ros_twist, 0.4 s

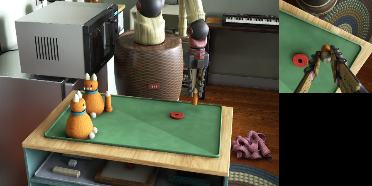R 465 125 911, 0 1 -100, -10 99 1, 23. Camera 1997 -321 1628, -90 12 -42, 13 99 0

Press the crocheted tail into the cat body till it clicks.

twist: {linear: {x: 0.036, y: -0.223, z: 0.019}, angular: {x: 0.01, y: 0.02, z: 0.14}}
gripper: {position: 0.013}
